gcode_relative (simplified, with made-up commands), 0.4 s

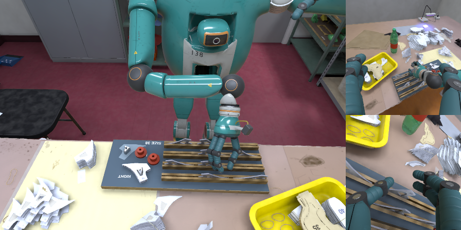R 553 32 134, 72 -6 -69, 38 -80 46, 33, tips 0 -26 146, 12 25 147, -12 25 147. L 405 221 497, 76 -41 -50, -44 -90 7, 126, tips 0 75 145, 12 -74 147, -12 -74 147. Base. Camera 881 -97 716, -67 -4 -74, -5 100 -1

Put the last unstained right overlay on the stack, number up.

T1 G91 G1 X1.1 Y76.3 Z11.2 A0.7 B-15.4 C1.0 S33.5
